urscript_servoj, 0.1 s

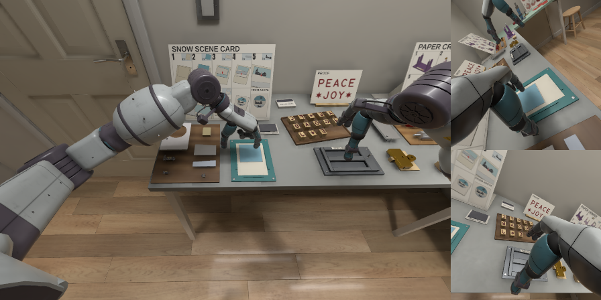R joints 77 53 -45 125 -136 90 -127, 680 -217 156, 0 0 -100, 100 0 0, 119, tips 21 -14 152, 30 130 154, 6 130 155. L joints 70 42 -44 112 75 -75 -23, 648 94 55, 0 0 -100, -29 96 0, 65, tips 22 1 154, 22 -115 155, 8 -54 93. Torso joints 429. Base. Head 17 51. Camera 213 22 556, 61 18 -77, 29 -96 0
servoj([1.3436, 0.9236, -0.7811, 2.1767, -2.3656, 1.5748, -2.2084]) # right
rq_move(0) # right
set_thumb([0.021, -0.014, 0.152]) # right
set_index([0.030, 0.130, 0.154]) # right
set_middle([0.006, 0.130, 0.155]) # right
servoj([1.2147, 0.7390, -0.7630, 1.9480, 1.3105, -1.3053, -0.3975]) # left
rq_move(117) # left
set_thumb([0.022, 0.001, 0.154]) # left
set_index([0.022, -0.115, 0.155]) # left
set_middle([0.008, -0.054, 0.093]) # left
set_torso([0.429])
set_base([0.000, 0.000, 0.0000])
set_head([0.2907, 0.8824])

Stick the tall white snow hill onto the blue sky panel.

servoj([1.3441, 0.9235, -0.7815, 2.1769, -2.3663, 1.5759, -2.2085]) # right
servoj([1.1615, 0.8431, -0.7083, 1.9793, 1.3848, -1.2894, -0.4619]) # left
rq_move(142) # left
set_thumb([0.022, -0.008, 0.154]) # left
set_index([0.022, -0.105, 0.155]) # left
set_middle([0.009, -0.054, 0.093]) # left
set_base([0.000, 0.000, 0.0002])
